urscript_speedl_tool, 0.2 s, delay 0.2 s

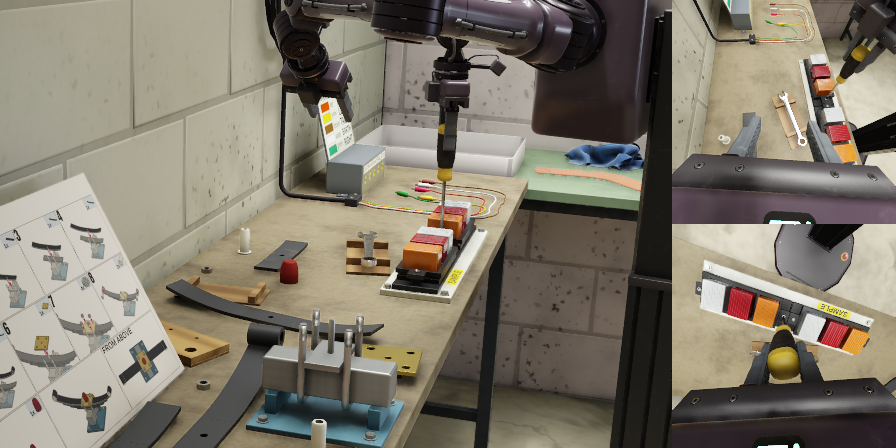R 226 375 2078, 0 100 0, 14 0 -99, 31. L 5 312 1971, 30 71 64, 91 1 -42, 58. Base. Camera 609, 1 25 97, 100 -5 0

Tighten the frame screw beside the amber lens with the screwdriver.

speedl(in_tool([0.002, 0.001, 0.000, 0.00, 0.00, -1.97]), a=5) # right
rq_move(199) # right
speedl(in_tool([0.000, 0.000, 0.000, 0.00, 0.00, 0.00]), a=5) # left
rq_move(121) # left
set_base([0.000, 0.000, 0.00])
